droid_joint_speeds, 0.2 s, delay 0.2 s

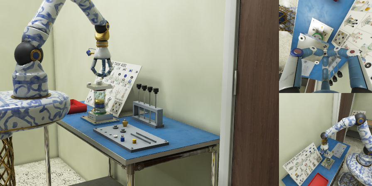R joints -15 27 11 103 -6 51 32, 475 188 209, 0 1 -100, 100 -6 0, 11, tips 0 -14 133, 11 6 133, -12 7 133. Torso joints 582. Base. Camera -327 -1491 472, 51 84 -19, 85 -52 0

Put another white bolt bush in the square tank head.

[0.00, 0.04, -0.01, 0.04, -0.01, -0.08, 0.00, 1.00, 0.000, 0.000, 0.000, 0.000, 0.000, 0.000, 0.000, 0.000, 0.000, 0.000, 0.000, 0.000, 0.00]
